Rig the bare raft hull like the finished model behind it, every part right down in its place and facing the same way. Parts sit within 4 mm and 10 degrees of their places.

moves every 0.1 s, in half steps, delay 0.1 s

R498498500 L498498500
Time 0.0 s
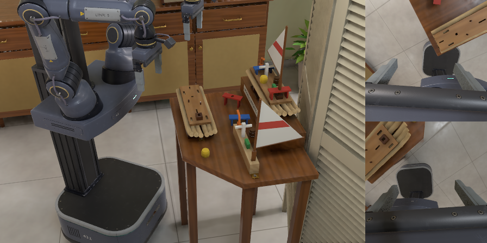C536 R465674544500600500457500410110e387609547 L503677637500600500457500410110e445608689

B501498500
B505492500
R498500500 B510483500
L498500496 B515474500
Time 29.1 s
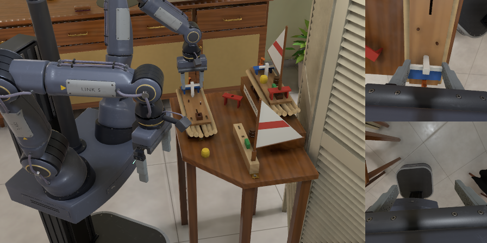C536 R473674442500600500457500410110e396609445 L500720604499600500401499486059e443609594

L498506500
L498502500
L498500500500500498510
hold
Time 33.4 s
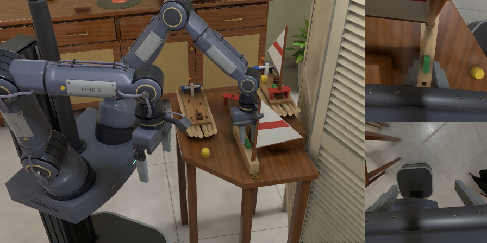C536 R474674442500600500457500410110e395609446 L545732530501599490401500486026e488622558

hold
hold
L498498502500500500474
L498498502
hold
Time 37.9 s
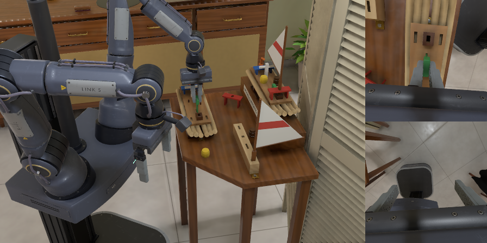C536 R474674442500600500457500410110e396609445 L503719579501599489401500486011e445609594

L498506500
L498510498
L498512500
L498510500
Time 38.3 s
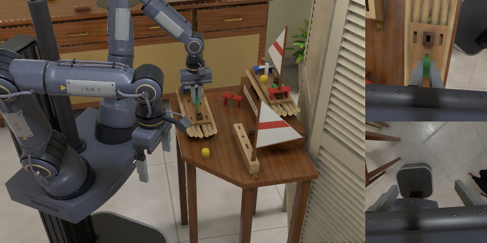C536 R473674442500600500457500410110e396609445 L503720579501599490401500487011e446609593

L498510500
L498510500
L498510500
L498510500
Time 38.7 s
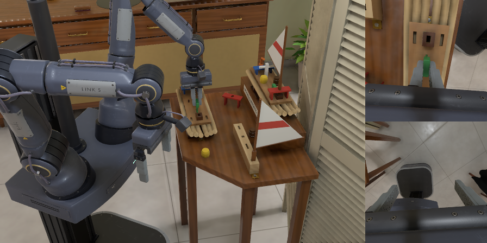C536 R473674442500600500457500410110e396609445 L503723579501599489401500486011e448609592

L498510500
L498512500
L498510500
L498510500
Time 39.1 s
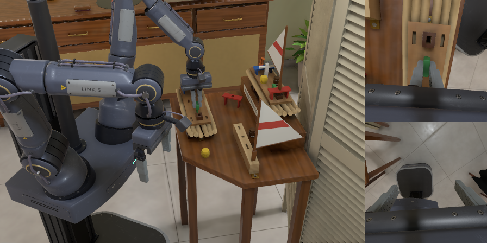C536 R474674442500600500457500410110e396609445 L503726579501599489401500487011e451609590

L498510500
L498510500
L498510500
L498508502
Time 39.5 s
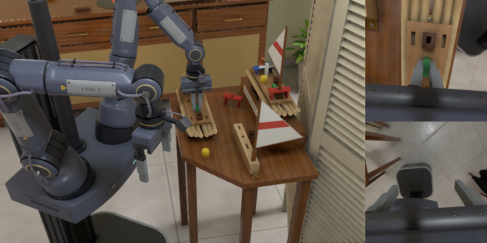C536 R474674442500600500457500410110e396609445 L503728578501599490401500486011e454609589

hold
L498500500500500500510
hold
hold
hold
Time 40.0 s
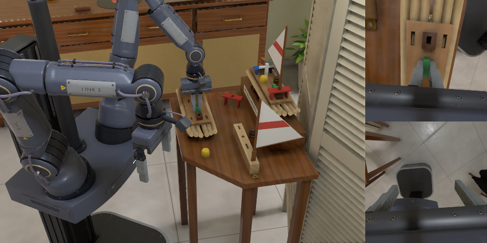C536 R473674442500600500457500410110e396609445 L503729579501599489401500486011e455609588

hold
hold
hold
hold
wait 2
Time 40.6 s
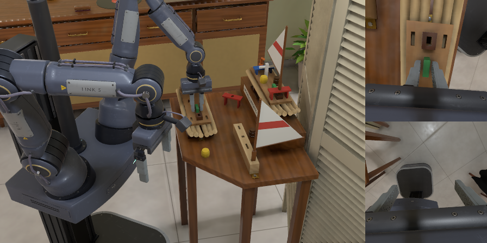C536 R474674442500600500457500410110e396609445 L503729579501599490401500486021e455609588

L498470502500502500500
L504442506502506500530
L526430526506514500500
L551436549512524500540
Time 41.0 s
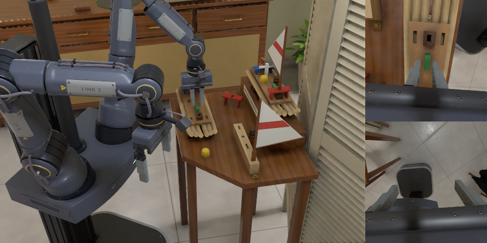C536 R473674442500600500457500410110e396609445 L504721580501600491401500490021e449609591

L575460567516534500540
L587490577520540500540
L587516579520542498540
L587528579518542494540e594522461
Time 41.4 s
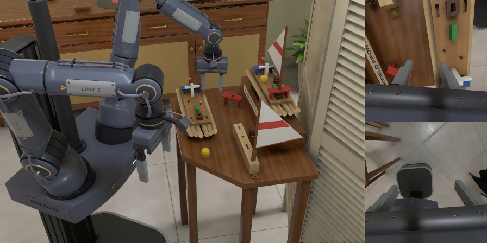C536 R474674442500600500457500410110e396609445 L521715594500600503401499515059e456609587

L583542577518540494532
L577550569516534494500
L555554551512524494500
L530550530506514494500
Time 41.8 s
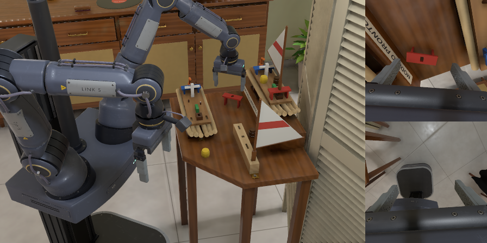C536 R474674442500600500457500410110e395609445 L539724609505599514409499541098e476615581

L510530512502506496500
L502510502502502498500
hold
hold
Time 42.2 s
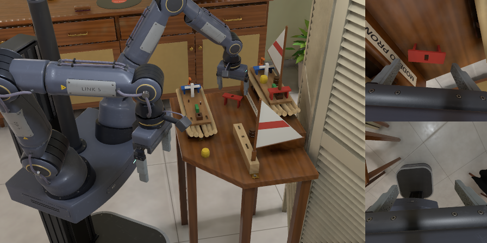C536 R473674443500600500457500410110e395609445 L541730611508599515411500545098e483619581

L496516500
L496534500
L498542500
L500536500
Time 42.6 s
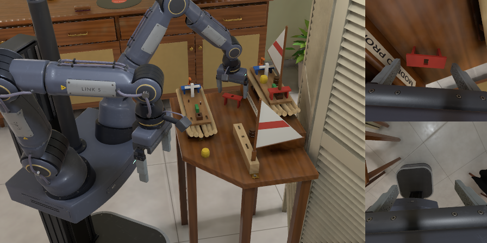C536 R474674442500600500457500410110e395609445 L541735611508599515411500545098e485621581

L498520500
L496506500
hold
L498498498500500500470
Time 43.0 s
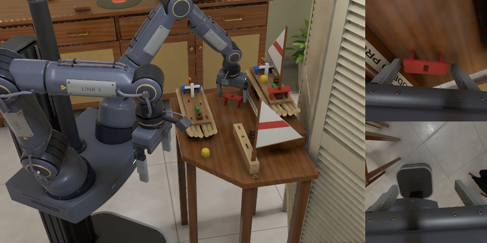C536 R474674442500600500457500410110e395609445 L541739611508598515411500545098e488623581

hold
hold
hold
hold
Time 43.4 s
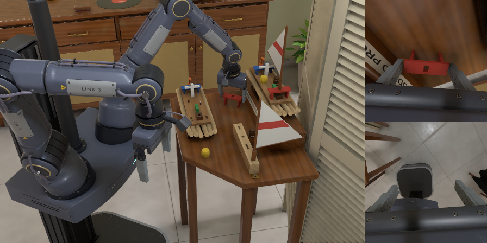C536 R474674442500600500457500410110e395609445 L541739611508599515411500545081e488623581

hold
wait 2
L494468496500496500500
L488436488500490500500
L470416466500484500500
